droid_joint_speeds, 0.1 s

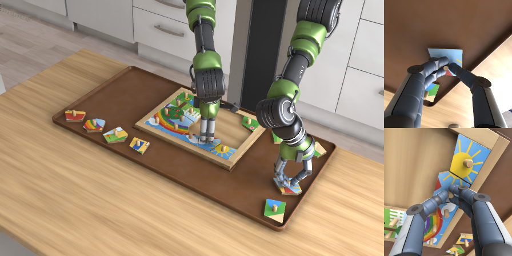R joints -38 21 46 9 -104 12, 393 47 39, 3 2 -100, 90 43 4, 0, tips 0 -8 145, 12 9 147, -12 9 147. L joints 7 5 68 -36 -91 -61, 425 327 36, 0 0 -100, -51 86 0, 2, tips 0 10 145, 12 -7 147, -12 -10 146. Torso joints 779. Base. Camera 1420 594 963, -68 -40 -61, -53 85 4

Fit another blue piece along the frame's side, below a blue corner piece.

[0.00, 0.00, 0.00, 0.00, 0.00, 0.00, 1.00, 0.000, 0.000, 0.000, 0.000, 0.000, 0.000, 0.000, 0.000, 0.000, -0.02, -0.12, 0.50, -0.01, -0.31, -0.21, 1.00, 0.000, 0.000, 0.000, 0.000, 0.000, 0.000, 0.000, 0.000, 0.000, 0.000, 0.000, 0.000, 0.00]
